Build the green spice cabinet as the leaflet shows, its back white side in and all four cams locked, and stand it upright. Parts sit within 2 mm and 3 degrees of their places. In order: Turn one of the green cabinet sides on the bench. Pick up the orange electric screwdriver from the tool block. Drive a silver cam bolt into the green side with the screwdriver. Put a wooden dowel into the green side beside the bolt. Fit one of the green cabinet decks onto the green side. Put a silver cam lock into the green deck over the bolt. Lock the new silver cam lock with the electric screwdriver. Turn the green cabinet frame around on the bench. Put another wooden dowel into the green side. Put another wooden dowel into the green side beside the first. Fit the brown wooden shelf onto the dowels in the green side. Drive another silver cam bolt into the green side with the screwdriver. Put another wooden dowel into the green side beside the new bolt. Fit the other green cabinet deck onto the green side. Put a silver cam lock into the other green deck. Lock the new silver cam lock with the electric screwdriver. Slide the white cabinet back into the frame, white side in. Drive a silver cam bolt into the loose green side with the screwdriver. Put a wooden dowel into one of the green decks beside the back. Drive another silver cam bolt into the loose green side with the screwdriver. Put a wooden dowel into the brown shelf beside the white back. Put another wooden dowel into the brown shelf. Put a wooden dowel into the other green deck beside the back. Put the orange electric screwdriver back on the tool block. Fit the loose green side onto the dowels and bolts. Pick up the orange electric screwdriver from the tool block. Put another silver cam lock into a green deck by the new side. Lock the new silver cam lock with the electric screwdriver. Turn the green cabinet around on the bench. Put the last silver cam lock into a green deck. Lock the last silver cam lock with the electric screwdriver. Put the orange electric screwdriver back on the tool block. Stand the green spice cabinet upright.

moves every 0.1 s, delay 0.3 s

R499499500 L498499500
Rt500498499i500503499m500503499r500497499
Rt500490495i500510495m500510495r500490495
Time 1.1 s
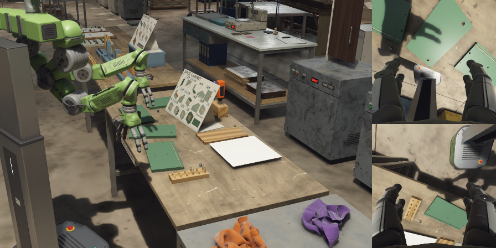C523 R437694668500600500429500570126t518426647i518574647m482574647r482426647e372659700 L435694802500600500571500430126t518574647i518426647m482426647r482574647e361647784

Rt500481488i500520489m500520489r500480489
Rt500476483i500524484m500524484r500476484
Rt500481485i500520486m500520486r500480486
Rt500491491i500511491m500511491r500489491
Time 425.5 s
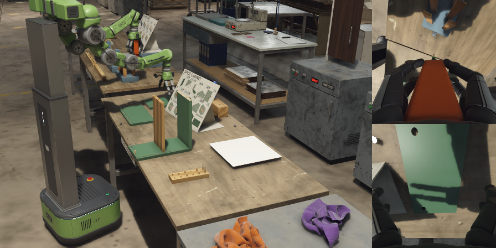C523 R464725937500600500461500592126t519402629i518599631m482599631r482401631e408658884 L405671999500600500576500565035t519524645i518474646m482475646r482526646e347631955

Li498544477m498543477r498457478
Li498544477m498543477r498457478
Li498544477m498543477r498457478
Li498544477m498543477r498457478
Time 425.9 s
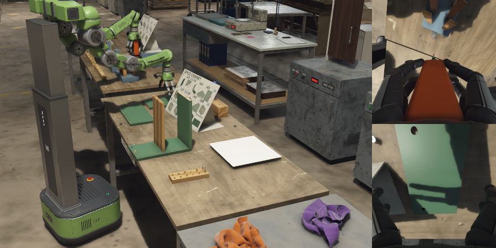C523 R464726937500600500461500592126t519402629i518599631m482599631r482401631e408660883 L405671999500600500576500565035t519524645i518474646m482475646r482526646e347632955

Li498544477m498543477r498457478
Li498544477m498543477r498457478
Li498544477m498543477r498457478
Li498544477m498543477r498457478
Li498544477m498543477r498457478
R499501499 Li498544477m498543477r498457478
R499505499 Li498544477m498543477r498457478
R499511499 Li498544477m498543477r498457478
R499520499 Lt500469486i498544477m498543477r498457478
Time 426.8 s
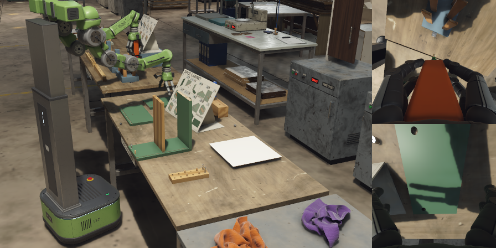C523 R464726937500600500461500592126t519402629i518599631m482599631r482401631e408660883 L405671999500600500576500565035t519524645i518474646m482475646r482526646e347633955

R499525500 Li498544477m498543477r498457478
R499524499 Li498544477m498543477r498457478
R499519499 Li498544477m498543477r498457478
R499515499 Li498544477m498543477r498457478
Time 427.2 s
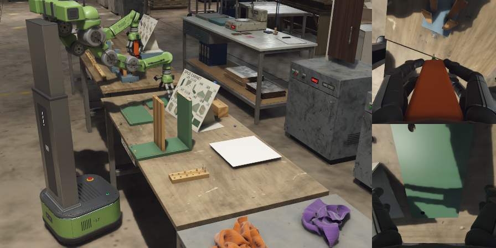C523 R464731937500600500461500592126t519402629i518599631m482599631r482401631e408661884 L405671999500600500576500565035t519524645i518474646m482475646r482526646e347633955

R499512499 Li498544477m498543477r498457478
R499510498 Li498544477m498543477r498457478
R499508498 Li498544477m498543477r498457478
R499503499 Li498544477m498543477r498457478
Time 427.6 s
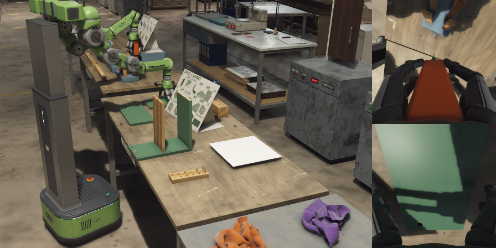C523 R464741938500600500461500592126t519402629i518599631m482599631r482401631e409661885 L405672999500600500576500565035t520524645i518473646m482475646r482526646e347633955

Li498544477m498543477r498457478
Rt500501501i500499501m500499501r500501501 Li498544477m498543477r498457478
Rt500506505i500492504m500493504r500508504 Li498544477m498543477r498457478
Rt500511509i500487508m500487508r500513508 Li498544477m498543477r498457478
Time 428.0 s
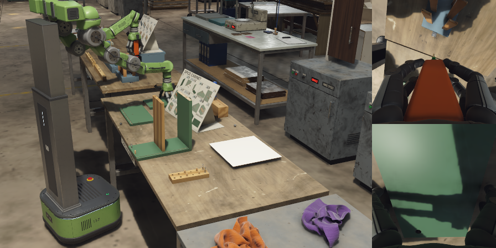C523 R464745938500600500461500592126t519402629i518599631m482599631r482401631e410661886 L405672999500600500576500565035t520524645i518473646m482475646r482526646e347633955

Rt500513510i500488508m500488508r500512508 Li498544477m498543477r498457478
Rt500512509i500489508m500489507r500511508 Li498544477m498543477r498457478
Rt500502501i500493505r500502501 Li498544477m498543477r498457478
Rt500512505i500479508m500478509r500520508 Li498544477m498543477r498457478
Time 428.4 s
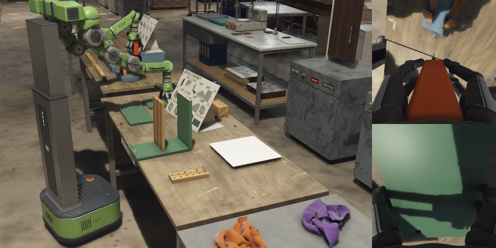C523 R464745938500600500461500592126t519409636i518590636m482591636r482410636e410661886 L405671999500600500576500565035t520524645i518473646m482475646r482526646e347633955

Rt500524509i500459512m500459512r500540512 Li498544477m498543477r498457478
Rt500534511i500447511m500446511r500554512 Li498544477m498543477r498457478
Rt500533510 Li498544477m498543477r498457478
Ri500450510m500449510r500553511 Li498544477m498543477r498457478
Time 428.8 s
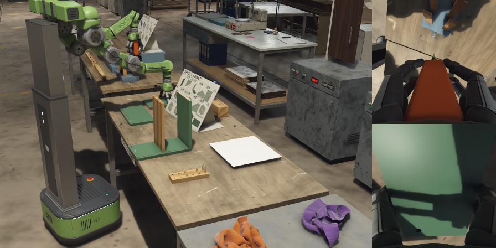C523 R464744938500600500461500592126t519413638i518587639m482587639r482412638e410661886 L404671999500600500576500565035t520524645i518473646m482475646r482526646e347633955

Li498544477m498543477r498457478
Li498544477m498543477r498457478
Li498544477m498543477r498457478
Li498544477m498543477r498457478
Li498544477m498543477r498457478
R498499497 Li498544477m498543477r498457478
R498495497 Li498544477m498543477r498457478
R498488498 Li498544477m498543477r498457478
R499479499 Li498544477m498543477r498457478
R498473499 L498497498i498544477m498543477r498457478
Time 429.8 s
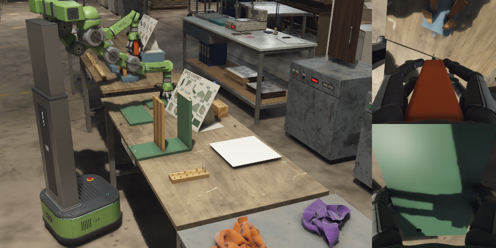C523 R464744938500600500461500592126t519414638i518585639m482585639r482414638e410661885 L404672999500600500576500565035t520524645i518473646m482475646r482526646e347633955

R498469499 Li498544477m498543477r498457478
R499473499 Li498544477m498543477r498457478
R499481499 Li498544477m498543477r498457478
R499490499 Li498544477m498543477r498457478
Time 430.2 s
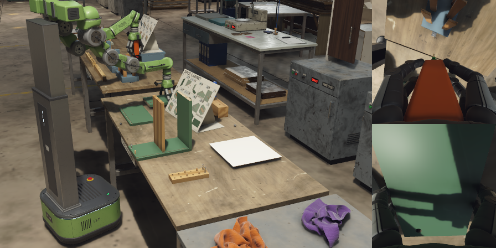C523 R464737937500600500461500592126t519414638i518585639m482585639r482414638e408662884 L405671999500600500576500565035t520524645i518473646m482475646r482526646e347632955

Li498544477m498543477r498457478
Li498544477m498543477r498457478
Li498544477m498543477r498457478
Li498544477m498543477r498457478
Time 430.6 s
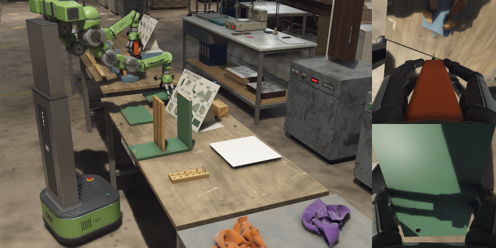C523 R464730938500600500461500592126t519414638i518585639m482585639r482414638e408661884 L405671999500600500576500565035t520524645i518473646m482475646r482526646e347632955

Li498544477m499543477r498457478
Lt499469486i499544477m499543477r499457478
Li499544477m499543477r499457478
Li499544477m499543477r499457478
Li499544477m499543477r499457478
Li499544477m499543477r499457477
Li499544477m499543477r499457477
R492496498501501501500 Li499544477m499543477r499457478
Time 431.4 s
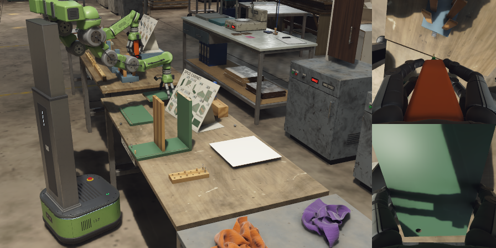C523 R464730938500600500461500592126t519414638i518585639m482585639r482414638e408661884 L405671999500600500576500565035t520524645i518474646m482475646r482526646e347632955

R484495496502502503500 Li499544477m499543477r499457478
R471494494504504506500 Li499544477m499543477r499457478
R458491492506506508500 Li499544477m499543477r499457477
R452486490507506510500 Li499544477m499543477r499457477
R451481489507505510500t500533510i500451510r500553511 Li499544477m499543477r499457478
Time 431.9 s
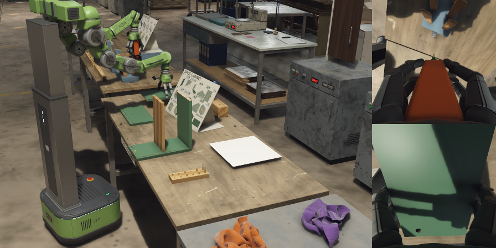C523 R459729937497600502463497593126t519414638i518585639m482585639r482414638e406663882 L405672999500600500576500565035t520524645i518474646m482475646r482526646e347632955

R452477489506505510500 Li499544477m499543477r499457478
R454475489506504511500 Li499544477m499543477r499457478
R458472489505504510500
R461470488504503509500
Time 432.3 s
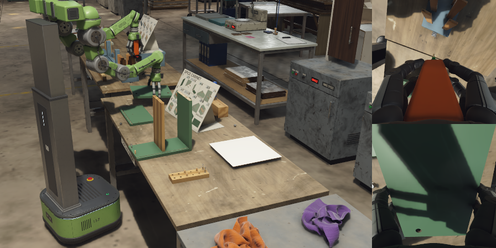C523 R439723933485598514473483595126t519414639i518585639m482585639r482414638e395672872 L405671999500600500576500565035t520524645i518474646m482475646r482526646e347632955

R477475484501504505500
R499484478497506499500
R517490472492507494500
R528494468489507491500
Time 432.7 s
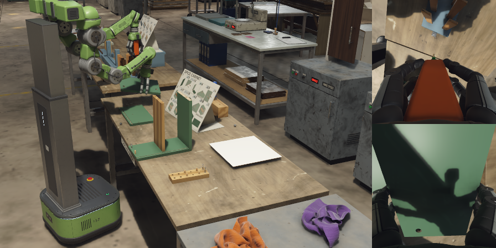C523 R421711929475594522481473594126t519414638i518585639m482585639r482414638e385674863 L405671999500600500576500565035t520524645i518474646m482475646r482526646e347632955

R532494465488508490500
R532492464488509490500
R526491469490508491500
R518493476492506493500
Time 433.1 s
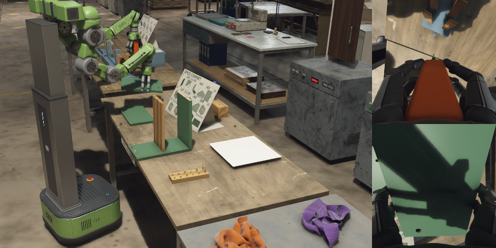C523 R430707916487598513490486598126t519414639i518585639m482585639r482414638e383671859 L405671999500600500576500565035t520524645i518474646m482475646r482526646e347632955

R510496486495503496500
R503497494
hold
hold
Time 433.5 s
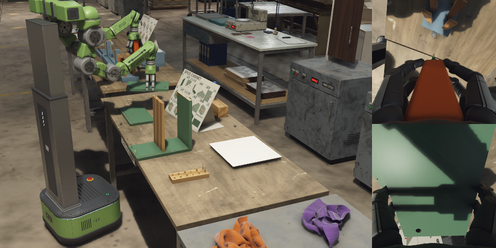C523 R440705904499600501500499600126t519414639i518585639m482585639r482414638e384667857 L405671999500600500576500565035t520524645i518474646m482475646r482526646e347632955

hold
hold
R499498499
R499499499
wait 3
